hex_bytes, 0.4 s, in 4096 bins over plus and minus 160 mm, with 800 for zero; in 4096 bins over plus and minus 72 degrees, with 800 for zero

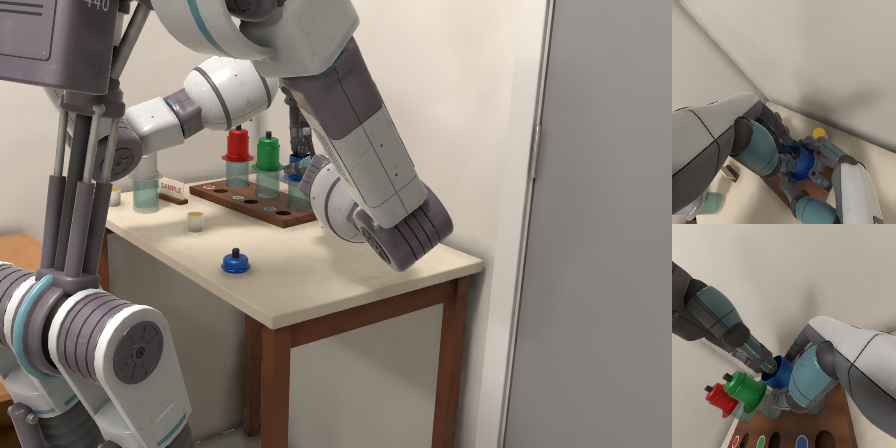R -55 468 1899, -61 25 75, 78 0 63, 30, tips 22 22 153, 23 89 155, 9 56 79. L -60 418 1901, 0 100 0, 15 0 -99, 14, tips 21 -41 153, 34 -75 154, 9 -76 155. Base. Camera 581, 1 30 95, 100 -4 0

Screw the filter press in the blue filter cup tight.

800800800800800800E028008008008008008008008008008047FE814800800800F078007C180080083280080083F800800800800
